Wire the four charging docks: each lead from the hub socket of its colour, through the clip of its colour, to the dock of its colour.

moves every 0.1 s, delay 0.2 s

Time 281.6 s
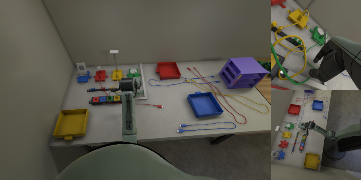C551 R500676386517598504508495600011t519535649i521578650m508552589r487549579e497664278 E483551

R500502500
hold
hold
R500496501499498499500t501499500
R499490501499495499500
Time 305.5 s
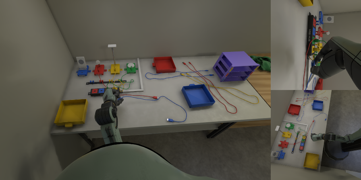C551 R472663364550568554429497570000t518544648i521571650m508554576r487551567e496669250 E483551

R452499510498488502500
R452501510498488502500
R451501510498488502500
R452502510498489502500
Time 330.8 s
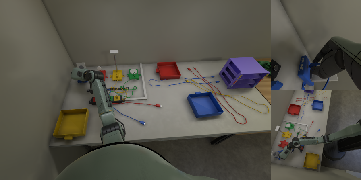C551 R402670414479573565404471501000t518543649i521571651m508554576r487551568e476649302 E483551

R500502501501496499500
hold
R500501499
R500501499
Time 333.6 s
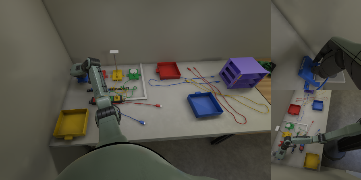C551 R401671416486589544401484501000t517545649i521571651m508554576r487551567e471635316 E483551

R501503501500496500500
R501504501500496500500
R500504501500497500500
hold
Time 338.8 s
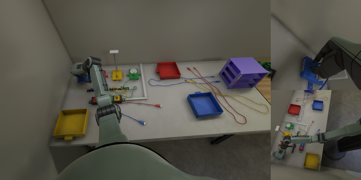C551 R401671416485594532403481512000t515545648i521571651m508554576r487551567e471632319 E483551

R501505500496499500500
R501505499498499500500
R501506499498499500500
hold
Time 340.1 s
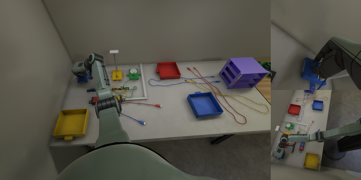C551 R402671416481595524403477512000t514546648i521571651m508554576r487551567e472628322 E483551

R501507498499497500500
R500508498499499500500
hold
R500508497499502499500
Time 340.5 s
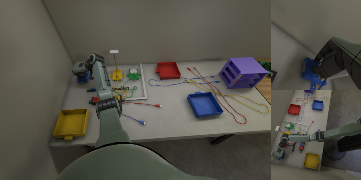C551 R402671416479595524403476511000t514546648i521572651m508554576r487551567e472628323 E483551

R500509498
hold
R501509498499499500500
hold
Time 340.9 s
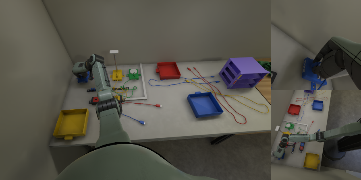C551 R402671416480595524404476513000t513546648i521572651m508554576r487551567e472628322 E483551

R500509498499499499500
hold
hold
Rt509522492i505475490
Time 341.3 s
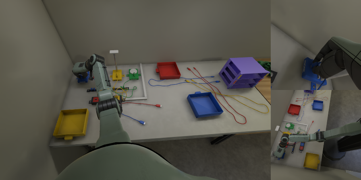C551 R402671416479595524404476512000t513546648i521572651m508554575r487551567e472628323 E483551

R500509497t509523492i505473490
R500510496499501499500i504473489
R500510496499503500500
R499510497499503500500
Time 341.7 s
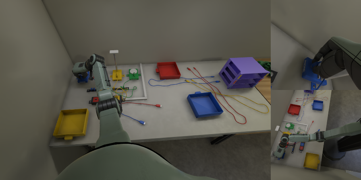C551 R402672416480595524404476512000t513549647i528570651m508554576r487551567e472629322 E483551

R499506500t506509496i495494497
R500506500500499500500i495497499
R501506501i497497499
Ri500494497
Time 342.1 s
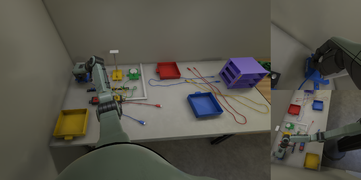C551 R402673415481595524404477515000t514562642i527552644m508554575r487551567e472630321 E483551

Rt508485506i497516506m500499504r500499503
R500501501500500500500t508489506i497512506m500499514r500497512
Rm500499514
Rt509493505i498508505
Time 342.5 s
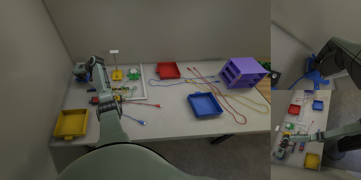C551 R402673415480595523404476514000t511558643i524553645m508553577r487551569e472630321 E483551

R499502500t509494504i499506503
Rt509495504i499505502r500500501
Rt509494504i498508503
R499500500t509487504i498513503
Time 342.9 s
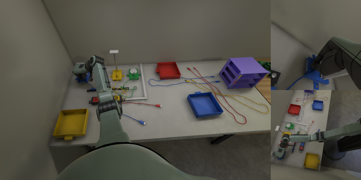C551 R402673415480595523404476515000t510558645i524554647m508553589r487548579e472630321 E483551

R499497500t508484503i497516503
R499492500501500498500t508481503i497521503
R499488499502499494500t508479503i497522502
R498488498503498489500t508483503
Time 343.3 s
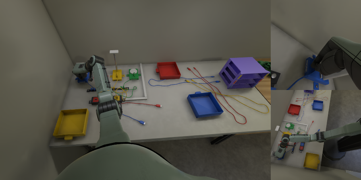C551 R402672414481595523404477514000t510555645i524555647m508553590r487548580e472630321 E483551

R497490497504498486500t503493501
R497491496506497487500
R499491495508495491500
R500491494509494496500
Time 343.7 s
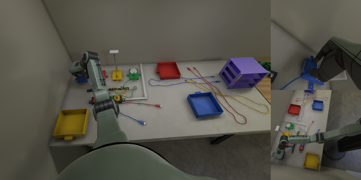C551 R402667413496596528401493511011t519535649i521577650m508553590r487548580e467628320 E483551

R501493495508494500500
R502497497505496501500
hold
hold
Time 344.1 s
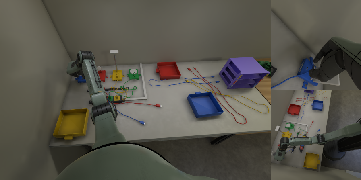C551 R402664412498592540400497502012t519534649i521577650m508553590r487548580e467632317 E483551

hold
R503501498502496500500
R507502496503491501500
R511504494504486502500
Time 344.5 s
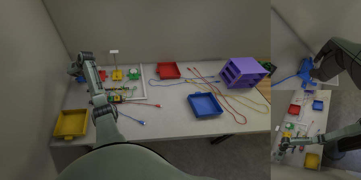C551 R402664412497591541400497500012t519534649i521577650m508553590r487548580e468633317 E483551

R514505493506482502500
R516506492506480502500
R515506492506480502500
R515506493506480502500
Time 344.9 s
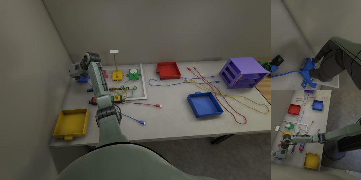C551 R407665409484587546403495477012t519534649i521577650m508553590r487548580e474636316 E483551

R515506493506481502500
R512504494505485501500
R509503496503489501500
R504502498
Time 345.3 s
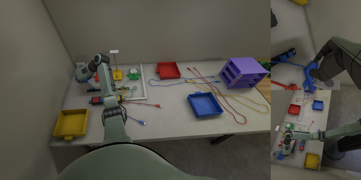C551 R413667406468582548414496449012t519534649i521577650m508553590r487548580e479636317 E483551

hold
hold
hold
R500506501
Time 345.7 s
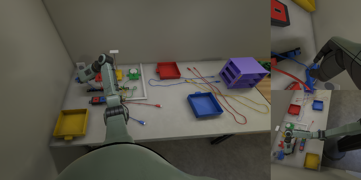C551 R414668405464581546418496443012t519534649i521577650m508553590r487548580e480636318 E483551

R499512502500499500500
R499516502
R499515501
R500511500
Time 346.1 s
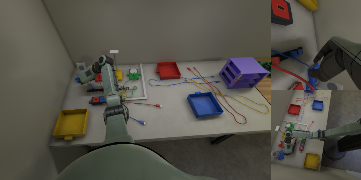C551 R414673406463581546419496442012t519534649i521577650m508553590r487548580e479635318 E483551

R500506500
hold
R500501500
hold
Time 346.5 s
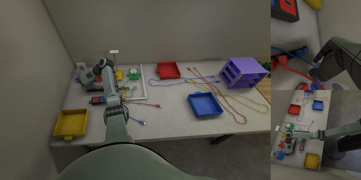C551 R414676406463581546419496442012t519534649i521577650m508553590r487548580e479636318 E483551

hold
Rt500503500i500498500
Rt500507500i500495500
hold
Rt500506500i501494500
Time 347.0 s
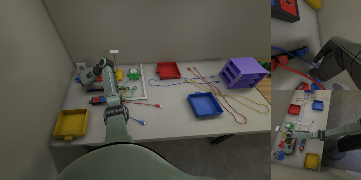C551 R414676406463581546419496442008t519537649i521575650m508553590r487548580e479636318 E483551

Rt500505500i501494500
Rt500505500i501494500
Rt500505500i501494500
Rt500506500i501494500
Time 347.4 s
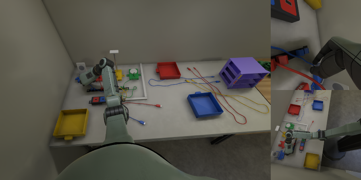C551 R414676406463581546419496442000t520544649i522568650m508553590r487548580e479636318 E483551

Rt500506499i501494499
Rt500507499i501493498
Rt500505499i500496499
Rt500509497i501491497m500500498r500500498
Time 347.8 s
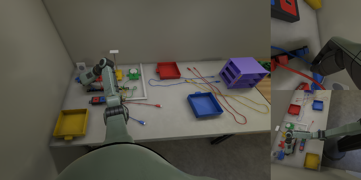C551 R414676406463581546419496442000t520547650i522565651m508553590r487548580e479636318 E483551

Rt501513496i502486496m500499496r500500496
Rt501515495i503485495
R500497499500501499500m500500496r500500496
R499493497i502486495m500500496r500500497
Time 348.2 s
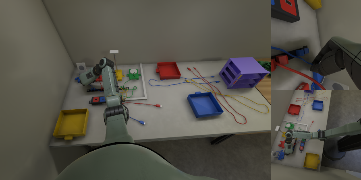C551 R414676406463581546419496442000t520548650i522564651m508552586r487548576e479636318 E483551

R498488494500502500500m500500496r500500497
R497484491500504500500m500500496r500501497
R496483486500505500500m500500496r500501497
R494485480499506500500m500500496r500501497
